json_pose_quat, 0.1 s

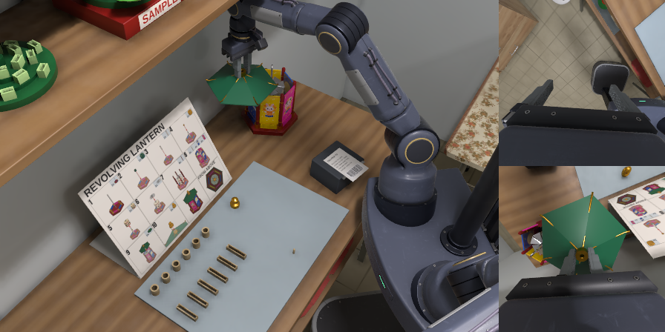R 431 -559 299, 0 0 -100, 85 53 0, 23. L 373 427 374, 0 0 -100, 0 -100 0, 110. Base. Camera 603 616 1257, -11 -64 -76, -99 15 1
{"right": {"position": [0.431, -0.559, 0.299], "rotation": [0.001, 0.486, 0.874, 0.000], "gripper": 0.023}, "left": {"position": [0.373, 0.427, 0.374], "rotation": [0.000, 1.000, 0.000, -0.001], "gripper": 0.110}, "base": [0.000, 0.000, 0.000]}

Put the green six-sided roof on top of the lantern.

{"right": {"position": [0.420, -0.567, 0.299], "gripper": 0.000}}
